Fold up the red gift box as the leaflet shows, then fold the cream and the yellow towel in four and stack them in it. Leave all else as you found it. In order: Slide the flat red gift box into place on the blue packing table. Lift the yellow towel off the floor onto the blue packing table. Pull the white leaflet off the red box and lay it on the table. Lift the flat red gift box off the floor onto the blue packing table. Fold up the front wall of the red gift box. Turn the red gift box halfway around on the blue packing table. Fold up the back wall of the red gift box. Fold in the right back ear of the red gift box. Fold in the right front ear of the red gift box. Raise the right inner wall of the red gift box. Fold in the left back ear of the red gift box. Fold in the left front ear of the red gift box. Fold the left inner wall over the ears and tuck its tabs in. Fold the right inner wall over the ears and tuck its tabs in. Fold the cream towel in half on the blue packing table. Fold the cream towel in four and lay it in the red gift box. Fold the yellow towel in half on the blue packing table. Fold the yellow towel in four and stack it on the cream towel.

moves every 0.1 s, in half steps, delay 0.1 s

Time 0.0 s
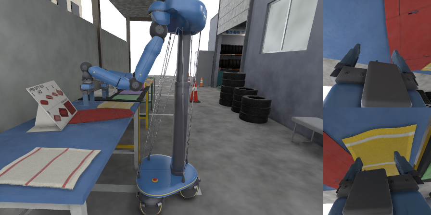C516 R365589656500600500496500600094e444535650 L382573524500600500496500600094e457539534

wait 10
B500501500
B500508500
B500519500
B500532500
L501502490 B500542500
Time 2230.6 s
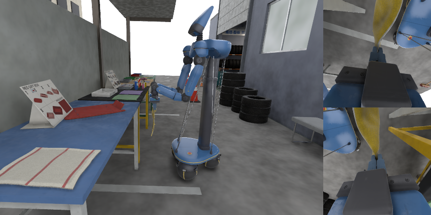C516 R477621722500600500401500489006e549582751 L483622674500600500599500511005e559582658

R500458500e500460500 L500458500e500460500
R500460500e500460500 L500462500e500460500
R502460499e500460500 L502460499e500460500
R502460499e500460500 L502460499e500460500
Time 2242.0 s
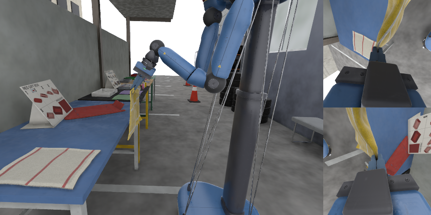C516 R464536518448585498415448500006e562523540 L465536468448585498585552501004e561523443

R487474501499500517500 L487474499499500517500
R491482501500500512500 L490482499499500513500
R496490500 L496490500
R499496498499500503500
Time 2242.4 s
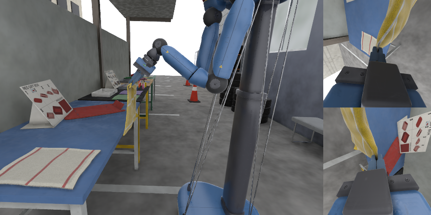C516 R462531518439579498421439500006e564524540 L462530468438579498579562500004e562523442

hold
hold
hold
hold
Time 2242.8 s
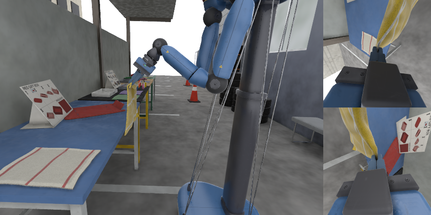C516 R462531518439579498421439501006e564524540 L462530468438579498579562500004e562523442

hold
hold
L501498502
hold
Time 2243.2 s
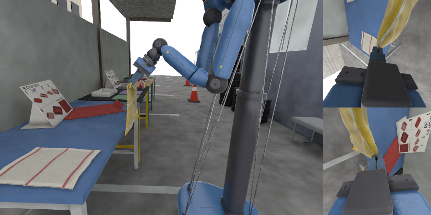C516 R462531518439579498421439501006e564524540 L462530468438579498579562500004e562523442

hold
L500500500
hold
B501500500
B504500500
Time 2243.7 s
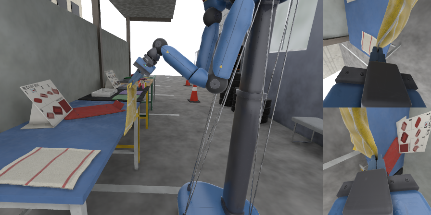C516 R462531518439579498421439501006e564524540 L462530468438579498579562500004e562523442

B508501500
B513501500
B516502500
B520503500
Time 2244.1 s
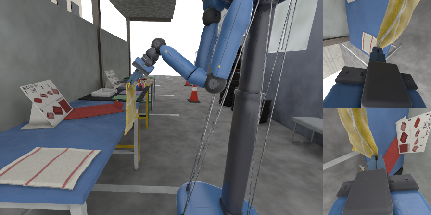C516 R458530518438579498421438501006e559524540 L458530468438579498579562500004e557523442

B523503500
B526503501
B528503501
B530504500
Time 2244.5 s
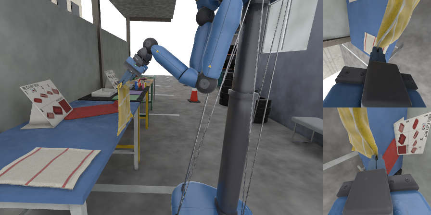C516 R449531516439579498421439501006e551524539 L449530466438579498579562500004e549523441

B533504500
B535505501
R497500499 B536505501
B537505500
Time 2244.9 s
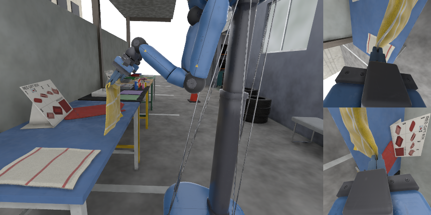C516 R432530514439579497421439500006e532524536 L433530464438579497579562500004e531523438

B538504500
B538504501
B538505501
B538505500
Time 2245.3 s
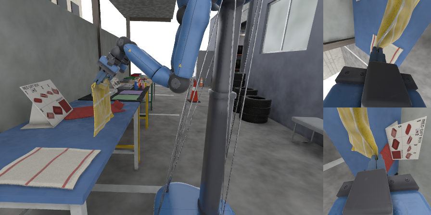C516 R415531511439579497421439500006e515524534 L416530461438579497579562500004e514523436

B537505500
B535504501
B534504501
B532504500
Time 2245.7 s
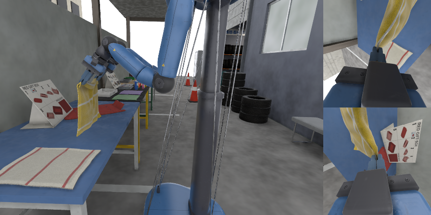C516 R399531509439579497421439500006e499524532 L399531459439579497579561501004e498523434

B529504500
B526503500
B524503501
B521503500
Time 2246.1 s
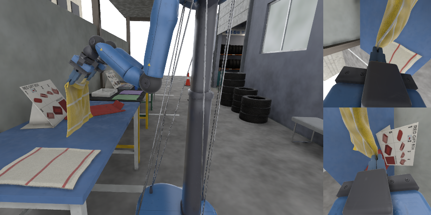C516 R387531508439579497421439500006e490524531 L388531458439579497579561501004e489523433

B517502500
B514501500
B510501501
B506501500
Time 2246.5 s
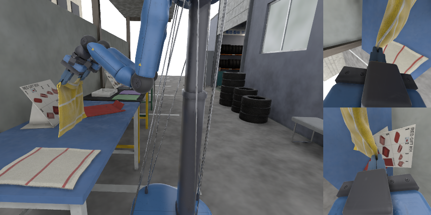C516 R379531506439579497421439500006e481524529 L379531456439579497579561501004e480523432

hold
hold
hold
hold
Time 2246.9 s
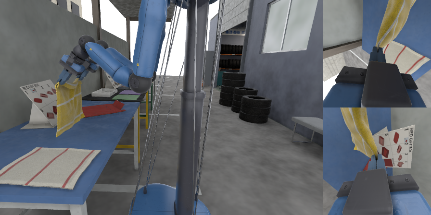C516 R378531506439579497421439500006e480524529 L379530456438579497579562501004e479523431

hold
hold
hold
hold
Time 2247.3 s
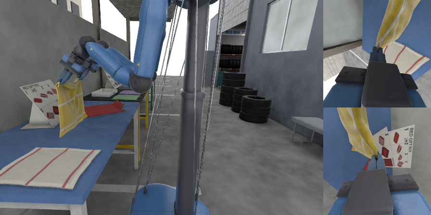C516 R378531506439579497421439500006e480524529 L379530456439579497579562501004e479523431

hold
hold
hold
hold
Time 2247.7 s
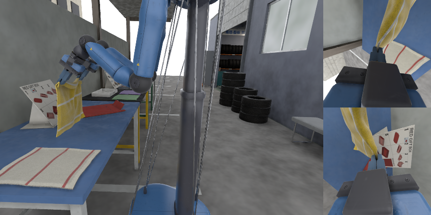C516 R378530506439579497421439500006e480524529 L379530456438579497579562501004e479523431

hold
hold
hold
hold
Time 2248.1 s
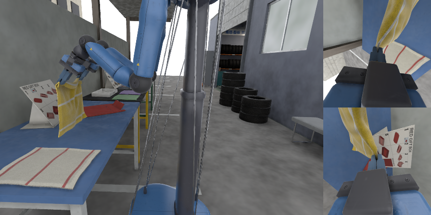C516 R378531506439579497421439500006e480524529 L379530456438579497579562501004e479523431

hold
hold
hold
hold
